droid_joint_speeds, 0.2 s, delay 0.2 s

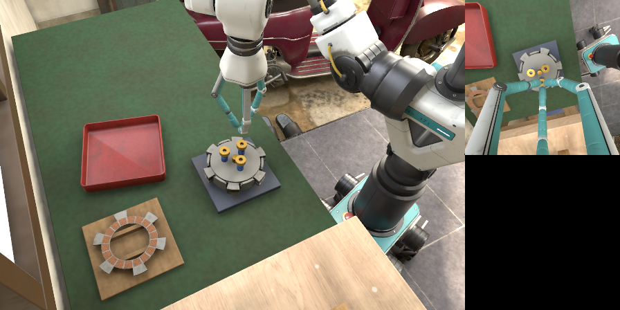R joints 16 131 21 112 -46 89 94, 443 -273 191, 0 0 -100, -45 89 0, 7, tips 0 -10 200, 9 5 200, -8 5 200. Torso joints 131. Camera 814 87 787, -41 -42 -81, -73 68 2

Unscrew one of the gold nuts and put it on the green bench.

[-0.39, -0.18, 0.37, 0.06, -0.22, -0.02, -1.53, 0.97, 0.000, 0.000, 0.000, 0.000, 0.000, 0.000, 0.000, 0.000, 0.000, -0.004]
